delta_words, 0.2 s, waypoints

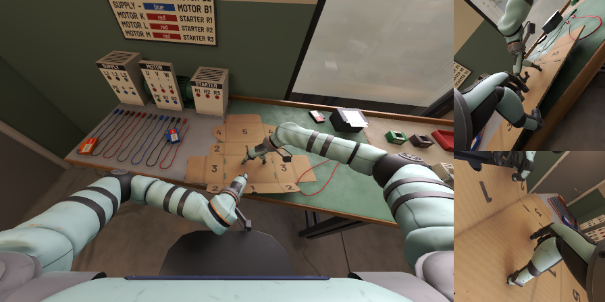R 115 570 357, 0 100 1, -100 0 -1, 58, tips 13 -9 102, 13 86 105, 5 36 63. L 51 531 223, 12 96 27, -39 29 -87, 26, tips 14 -13 90, 13 -66 91, 5 -37 63. Base. Head 0 50. Camera 1432, 0 80 59, 100 0 0

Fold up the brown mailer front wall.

R right 2 down 9 near 1 tipright 1 close 15t500503501i501487502m500500501 L down 1 away 2 tipaway 0 close 2t498499499i500500500m500500500 B500500500
